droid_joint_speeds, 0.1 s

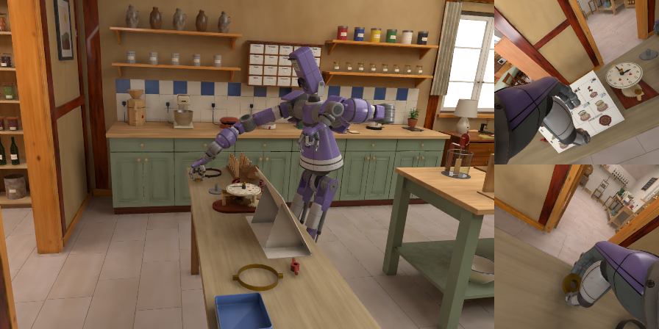R joints 76 36 -97 49 48 -39 69, 612 -350 29, 0 0 -100, 89 -46 0, 36, tips 15 18 124, 24 69 126, 6 69 125, -10 41 62. L joints 54 104 -35 116 102 -57 2, 372 400 371, 0 0 -100, -96 26 0, 56, tips 15 -11 125, 24 -83 126, 6 -82 125, -10 -40 66. Torso joints 526. Base. Camera 1521 1740 779, -50 -82 -27, -86 51 5

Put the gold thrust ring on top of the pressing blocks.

[0.38, 0.69, -0.09, 1.35, -0.13, -0.21, -0.12, 0.79, 0.000, -0.009, 0.009, 0.000, 0.000, 0.000, 0.000, 0.000, 0.000, 0.000, 0.000, -0.015, 0.05, 0.04, 0.02, 0.01, 0.05, 0.00, -0.02, 0.41, 0.000, 0.000, 0.000, 0.000, 0.000, 0.000, 0.000, 0.000, 0.000, 0.000, 0.000, 0.000, -0.013, 0.000, 0.000, 0.00]
